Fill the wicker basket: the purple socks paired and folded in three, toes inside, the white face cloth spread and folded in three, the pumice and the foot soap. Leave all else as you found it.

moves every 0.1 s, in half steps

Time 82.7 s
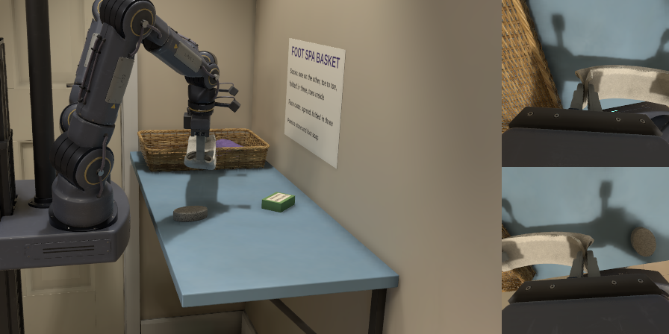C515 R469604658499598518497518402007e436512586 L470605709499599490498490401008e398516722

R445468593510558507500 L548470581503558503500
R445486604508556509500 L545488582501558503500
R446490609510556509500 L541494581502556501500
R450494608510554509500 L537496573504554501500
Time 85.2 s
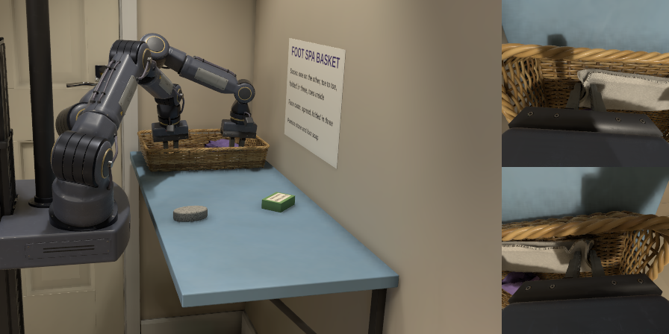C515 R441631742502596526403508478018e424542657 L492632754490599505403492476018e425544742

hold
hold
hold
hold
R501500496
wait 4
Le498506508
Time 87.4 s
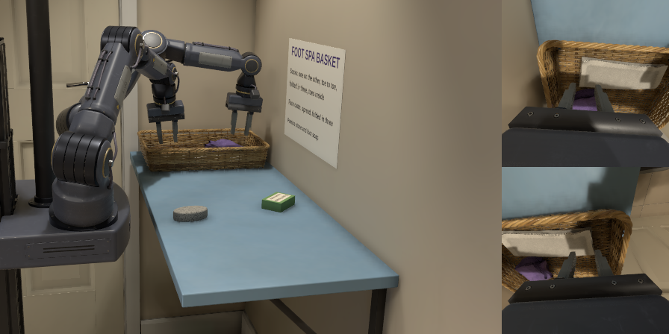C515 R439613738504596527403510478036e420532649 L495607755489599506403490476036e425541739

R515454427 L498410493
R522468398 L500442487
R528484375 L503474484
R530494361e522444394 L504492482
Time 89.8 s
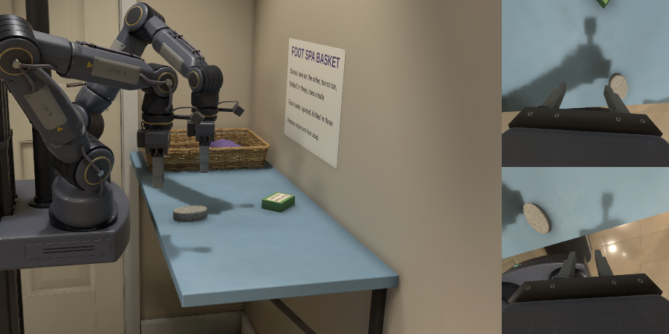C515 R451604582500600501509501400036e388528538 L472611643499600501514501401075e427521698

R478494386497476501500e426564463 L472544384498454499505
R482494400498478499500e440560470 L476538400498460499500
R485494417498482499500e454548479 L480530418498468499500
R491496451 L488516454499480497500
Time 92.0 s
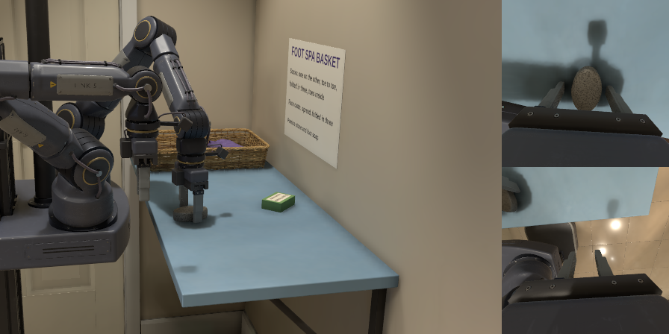C515 R447603560500600500526500403036e375541531 L467635620500600500546500411080e437529675

hold
L497498501500500500496
hold
hold
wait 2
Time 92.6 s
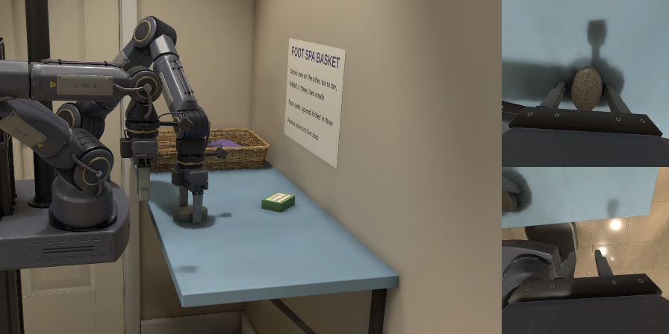C515 R447603560500600500526500403036e375541531 L467635620500600500546500411076e437529675

L500500500500500500496
hold
L499498502500500500496
hold
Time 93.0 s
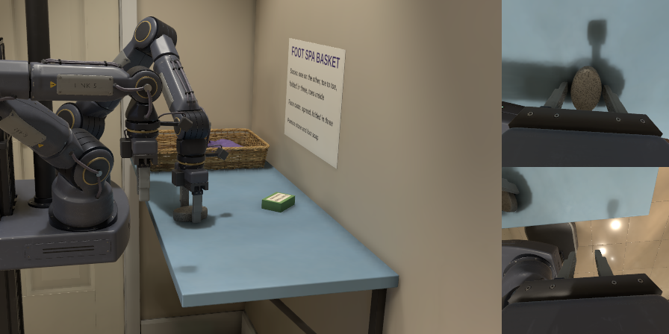C515 R447603560500600500526500403036e375541531 L467635620500600500546500411068e437529675

L497498501500500500496
hold
L497500501500500500496
hold
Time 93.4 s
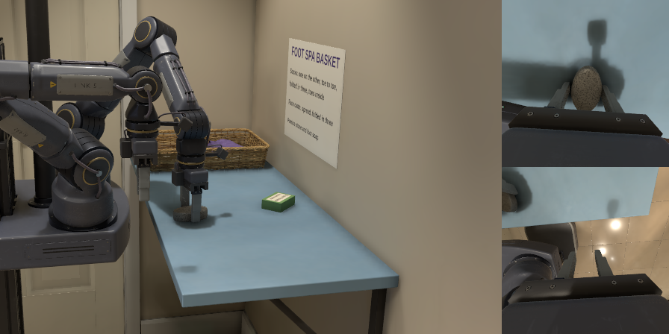C515 R447603560500600500526500403036e375541531 L467635620500600500546500411060e437529675

L499498502498500499496
hold
L499498502500500500496
L497500501
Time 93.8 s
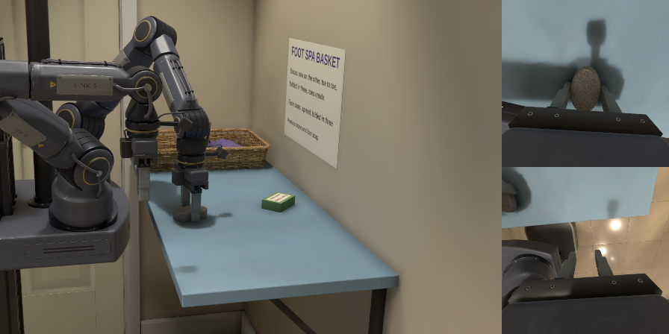C515 R447603560500600500526500403036e375541531 L467635620500600500546500411054e437529675

L498500499500500500496
hold
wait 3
L497474516
L496446530
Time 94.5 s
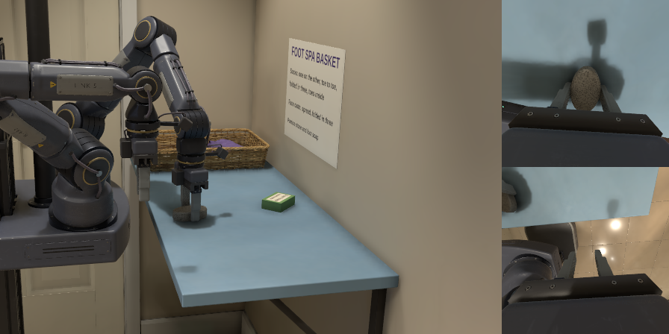C515 R447603560500600500526500403036e375541532 L467633621500600500546500411053e436528676

L497422543
L495416553e459466560
L494418565500502500500e454468569
L491432579500504500500e451472573
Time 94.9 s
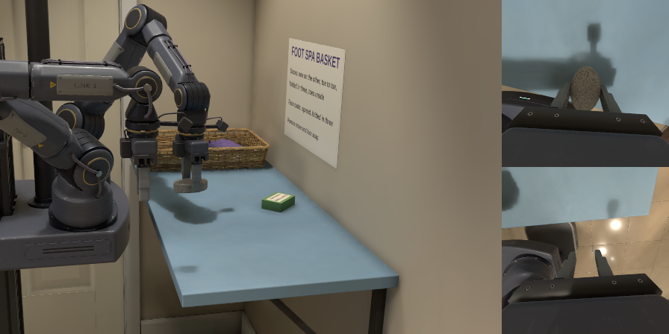C515 R447603560500600500526500403036e375541531 L466617631500600499546499411053e428521688

L491446606500508500500
L488460627502512501500
L487474639502514501500
L487482639502514501500
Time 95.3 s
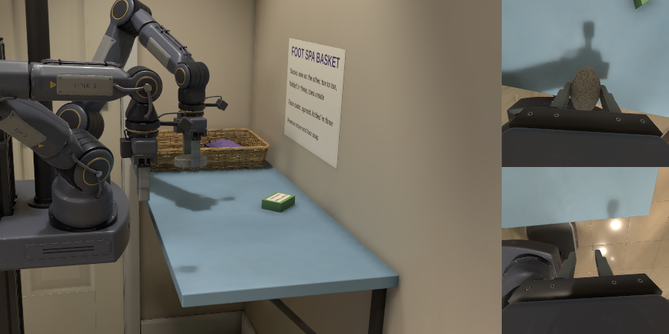C515 R447603560500600500526501403036e375541531 L464608655500600500539500408053e414516705

L487484643500514500500
L487484643500514500500
L488486641500514500500
L489488639502512501500
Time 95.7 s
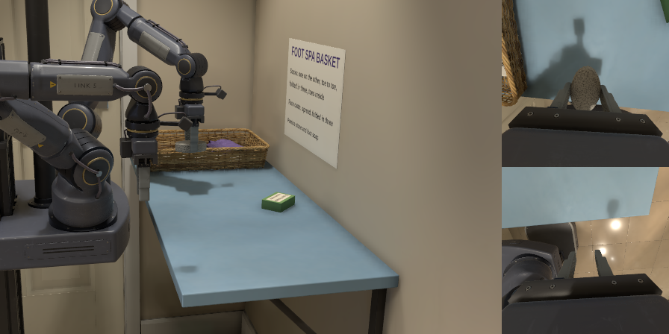C515 R447603560500600500526500403036e375541531 L462605684500600499529499404053e398514716

L489490639502510501500
L488492641502508501500
L490494642
L489496644
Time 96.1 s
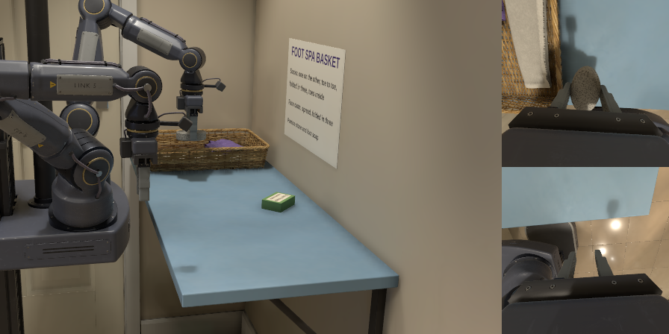C515 R447603560500600500526500403036e375541531 L459604713500600499524499403053e388514719

L488498641500502500500
L488500641
L488500641
L489502639
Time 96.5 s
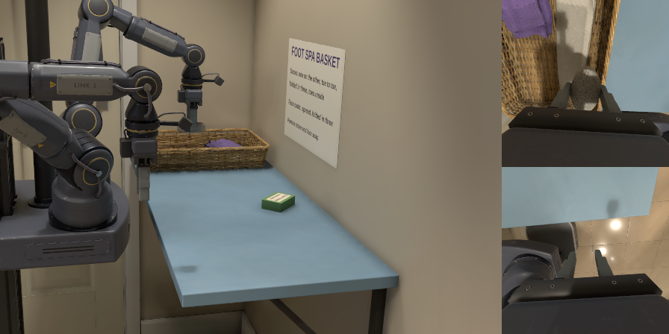C515 R447603560500600500526500403036e375541531 L457604742500600499523499403053e388515722

L489506639
L489514637
L490534615
L493556588
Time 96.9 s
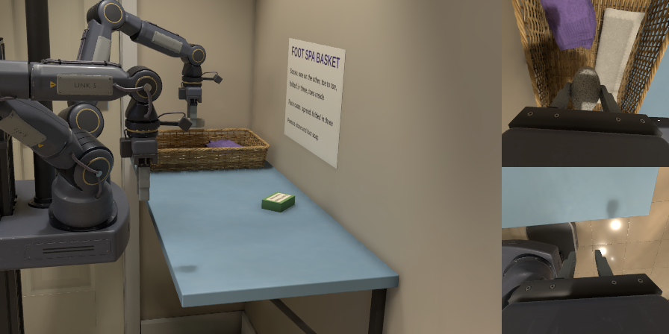C515 R447603560500600500526500403036e375541531 L455607769500600499523499403053e394519729

L497580549
L500592519
L500584500e520524528
L501566498503500499521
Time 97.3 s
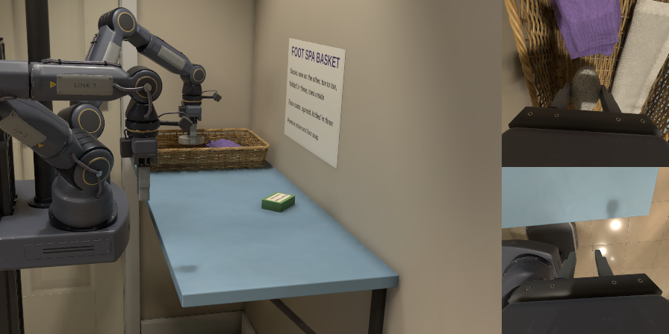C515 R447603560500600500526500403036e375541531 L454624776500600499523499403053e400525736

L501550498
L501540498500500500500
L498522499
L498508499
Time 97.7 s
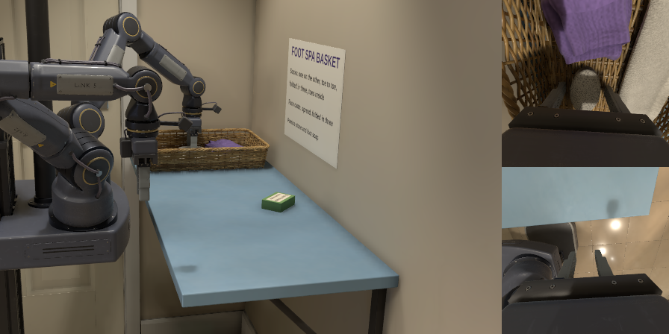C515 R447603560500600500526500403036e375541531 L454633776500600500523500403074e403528739

hold
hold
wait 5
L499500497
hold
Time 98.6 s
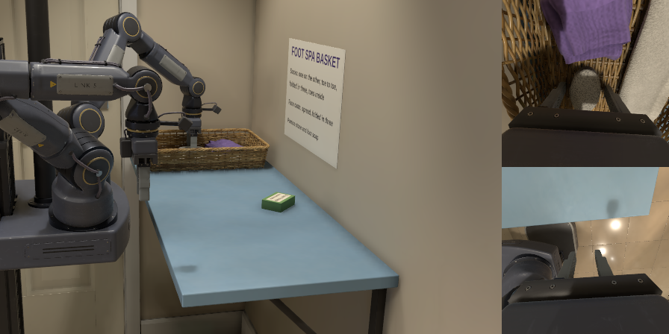C515 R447603560500600500526500403036e375541531 L454633775500600500523500403074e403528739

hold
hold
L500474500
L500446500
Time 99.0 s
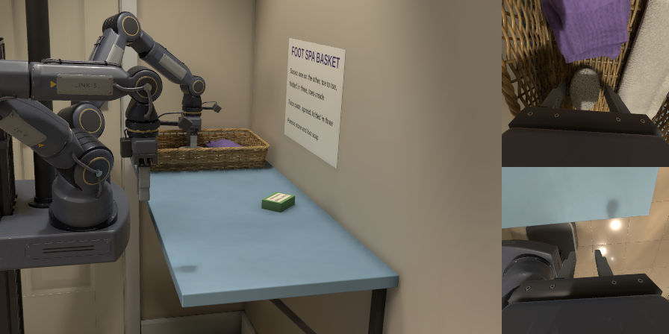C515 R447603560500600500526500403036e375541531 L454630775500600500523500403074e403528739

L500418500
L499406496
L508400482500496500500
L521400462500492500500
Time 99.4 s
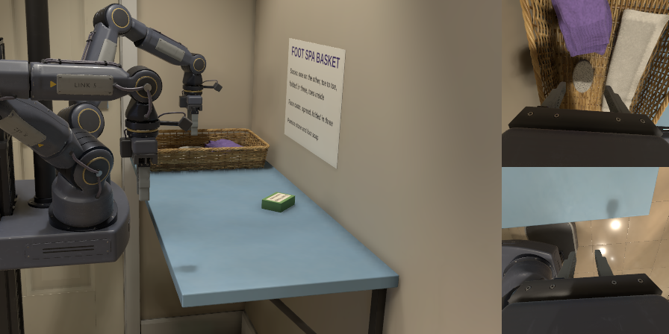C515 R447603560500600500526500403036e375541531 L455611773500600500525500403074e397522733

L540432427501486498500
L557464394501482498500
L565494378501478498500
L568500373501476498500
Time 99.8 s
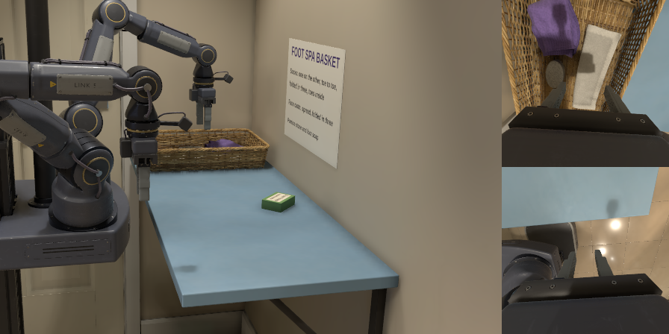C515 R447603560500600500526500403036e375541532 L467605752501600501538500407074e397518727

L566504374501476498500
L565504376501478498500
L566504374501478498500
L568504373501476498500
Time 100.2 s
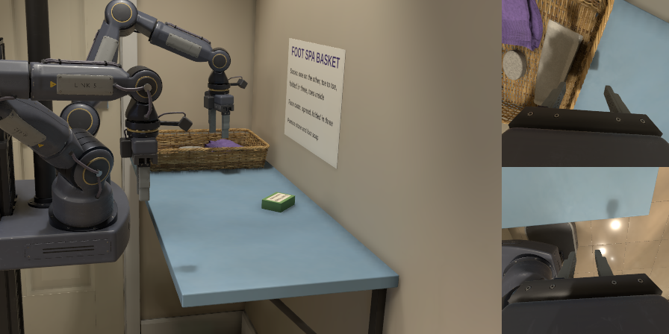C515 R447603560500600500526500403036e375541532 L481605726502600502552501415074e406518722

L568508373501476496500
L565512378501476496503
L565516378501476498500e572520458
L566520374501476498504e579526450
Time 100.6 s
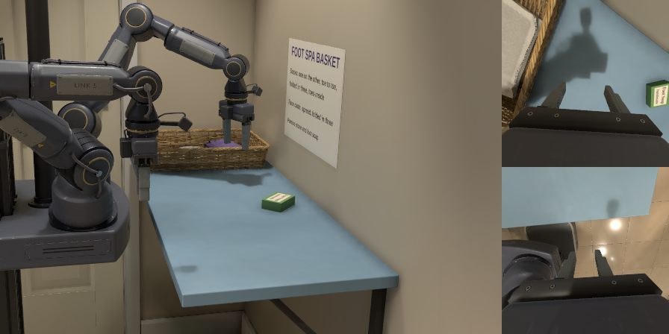C515 R447603560500600500526500403036e375541531 L495608700503600504566501425074e420521714

L565524378501476498500
L565524378501478496507
L565528378501478496500
L563528382501478496500
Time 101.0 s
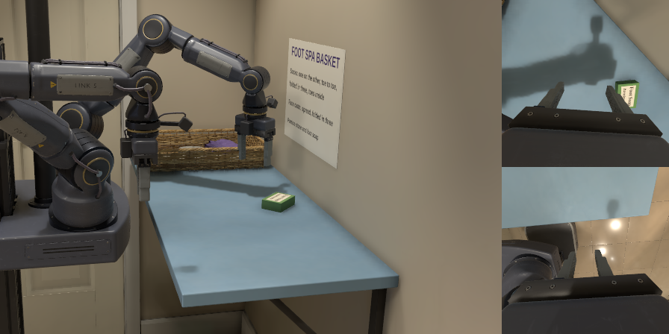C515 R447603560500600500526500403036e375541531 L509614675503600506577501436081e436528700

L565528378501476496500
L563526382501478496503
L554522398501480498500
L542518421501484498500
